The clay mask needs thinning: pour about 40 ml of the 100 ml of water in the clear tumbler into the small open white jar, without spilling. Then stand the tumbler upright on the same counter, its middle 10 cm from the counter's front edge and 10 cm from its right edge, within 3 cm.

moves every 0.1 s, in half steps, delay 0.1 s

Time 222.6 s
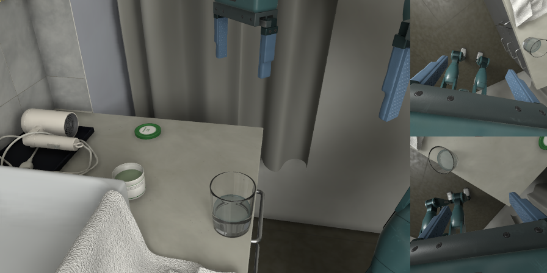C532 R519554396501600500445500583110e558494460 L557539311500600500445500583110e613496262

hold
R502506496498498501500
R503516488495498504500
R505532478489494509500
R508550465483490514500
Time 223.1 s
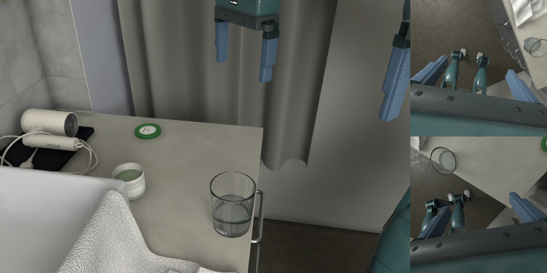C532 R519556394499600498444501583110e557495460 L557539311500600500445500583110e613496262

R511562456477488519500
R510568451473486521500
R507566451475486523500
R505562455476486524500e505572519
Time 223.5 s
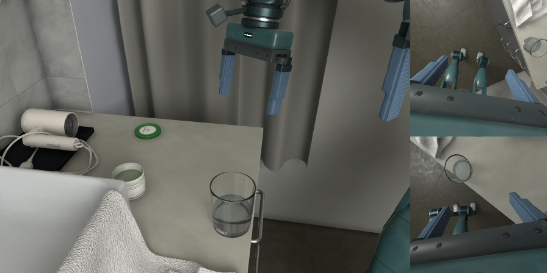C532 R521569385486597481436506576110e557507464 L557539311500600500445500583110e613496262

R502558458474486526500e509540511
R499552460474486526500e508506507
R498550466477486526500e503496500
R496548470478486528500
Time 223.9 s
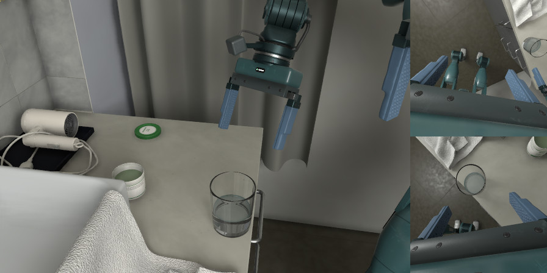C532 R521583375470587460426506567110e558516467 L557539311499600500445499583110e613496262

R493542472478488528500
R492534478479490525500
R493526485485492520500
R492516491490494513500
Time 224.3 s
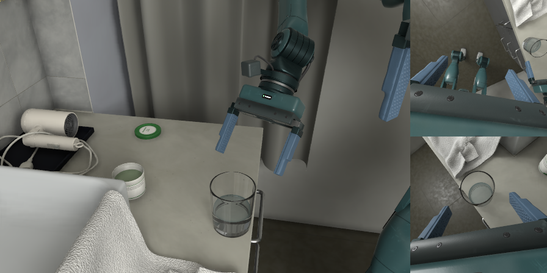C532 R520590371461575446421502561110e558519467 L557539311500600500445500583110e613496262

R496508495493496508500
hold
hold
R499500498
